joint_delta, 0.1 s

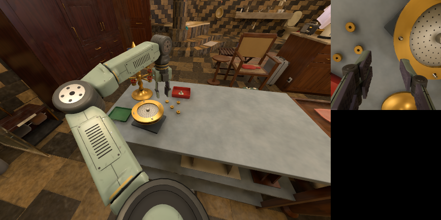R joints -45 107 79 88 72 102 -68, 754 -16 156, -1 0 -100, -36 93 0, 42. Torso joints 590. Base. Head -3 44. Camera 238 -4 524, 72 -4 -69, -5 -100 0

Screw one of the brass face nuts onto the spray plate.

R576488536439525479496500 B500500500 E500500
